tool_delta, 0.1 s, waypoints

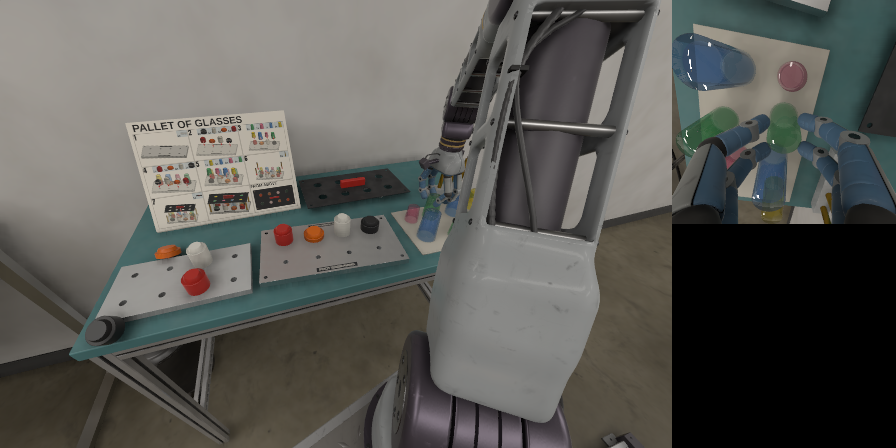R 294 396 608, 0 100 0, -45 0 89, 30, tips 18 -23 147, 18 23 147, -18 24 147, -18 -24 147. Base. Camera 467, 0 64 77, 100 0 0

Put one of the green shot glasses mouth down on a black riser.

R500500504500500502491t500505499i500495499m500495499r500505499 B500500500
